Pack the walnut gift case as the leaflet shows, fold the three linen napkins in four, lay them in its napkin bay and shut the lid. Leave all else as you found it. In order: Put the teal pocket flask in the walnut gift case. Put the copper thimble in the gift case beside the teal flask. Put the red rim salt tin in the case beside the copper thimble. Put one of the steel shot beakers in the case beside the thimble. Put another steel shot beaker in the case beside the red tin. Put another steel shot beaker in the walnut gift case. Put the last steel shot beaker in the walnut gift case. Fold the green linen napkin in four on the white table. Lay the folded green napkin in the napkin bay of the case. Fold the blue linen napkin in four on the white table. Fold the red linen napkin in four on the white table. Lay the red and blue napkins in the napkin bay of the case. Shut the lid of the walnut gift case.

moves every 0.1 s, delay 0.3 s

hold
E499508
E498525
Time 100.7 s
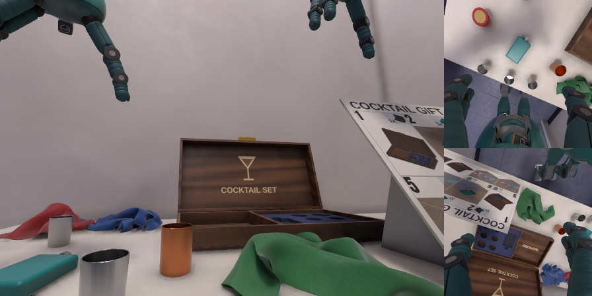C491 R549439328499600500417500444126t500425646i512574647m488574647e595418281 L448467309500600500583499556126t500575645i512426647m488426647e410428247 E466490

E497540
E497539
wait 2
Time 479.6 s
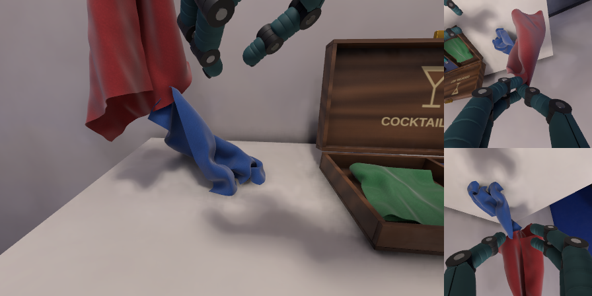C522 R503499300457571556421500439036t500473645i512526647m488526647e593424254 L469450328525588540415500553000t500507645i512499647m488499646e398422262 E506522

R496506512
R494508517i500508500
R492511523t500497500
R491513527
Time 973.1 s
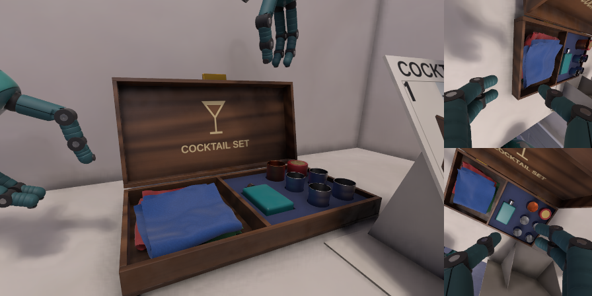C514 R522484356500600505554496584050t500466646i512533646m488533647e564437294 L445525313553582522575443532059t500539645i512462647m488463647e377465235 E486514

R486498513509485499500 L496497496
R486497512509486499500 L496497496
R485497512509486499500 L496498495
R485498512508485499500 L495498495500500499500
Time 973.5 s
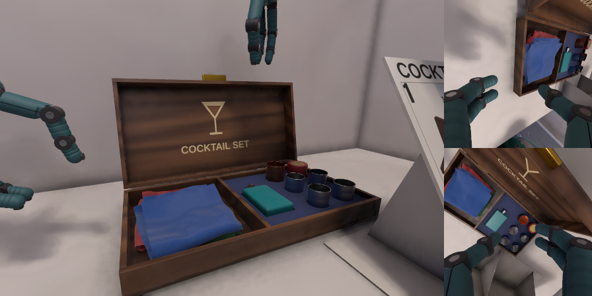C514 R516484362499599517534485593050t500466646i512533646m488533647e560438294 L443524311554581523575441531059t500539645i512462647m488463647e376465232 E486514

R486499512508485499500 L495497496
R487498512508486499500 L496497496
R486497512508486499500 L496497496
R486497512509485499500 L496497496500500499500
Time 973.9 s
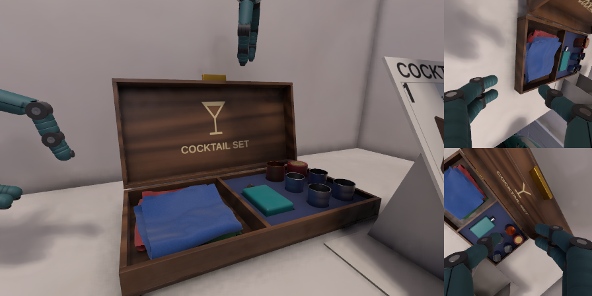C514 R509483368496596528513472595050t500466646i512533646m488533647e558438294 L441523309555580523574440531059t500539645i512462647m488463647e374465230 E486514

R486498512509485499500 L496497496
R487498513508486499500e497501500 L496498495500500499500
R487498512508486500500 L496498495
R487498511508487500500 L496498496501500499500
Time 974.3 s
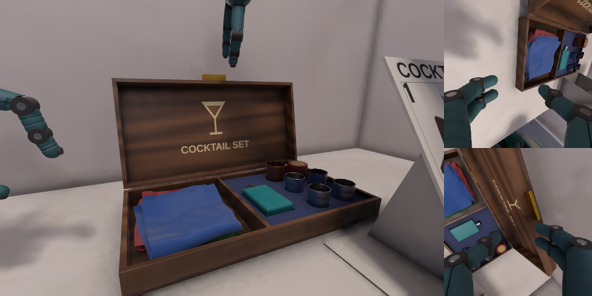C514 R503481373490592539492460591050t500466646i512533646m488533647e557440295 L439522307556580523574440531059t500539645i512462647m488463647e373464227 E486514

R490497509506489499500 L497497497
R492499508505492499500 L497498498
R494500505504494500500 L498499499
R496500503502496500500 L499500499
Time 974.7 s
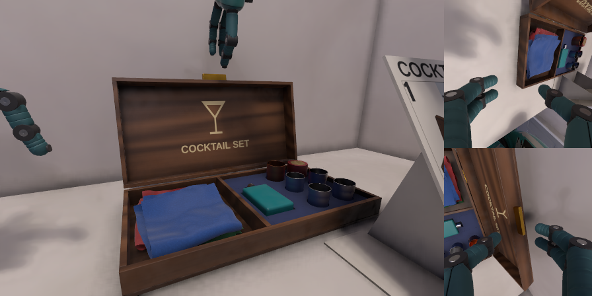C514 R497480378483587547474450583050t500466646i512533646m488533647e555441296 L438520305557579524573439530059t500539645i512462647m488463647e372464225 E486514

hold
hold
hold
R500503501
